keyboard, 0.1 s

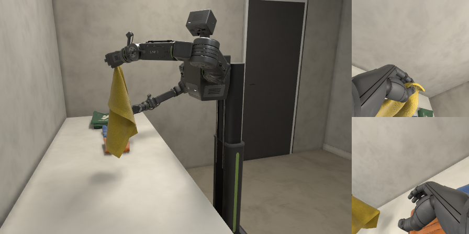R -278 351 1585, 2 21 -98, -100 0 -2, 48, tips 12 9 104, 18 70 105, 3 69 105, -11 70 102, -23 72 92. L -295 -2 1166, -29 6 96, 92 -25 30, 0, tips 14 -41 101, 19 -53 107, 5 -48 106, -10 -42 103, -23 -43 92. Base. Camera 1372, 0 24 97, 100 2 0

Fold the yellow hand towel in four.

L> a2 q1
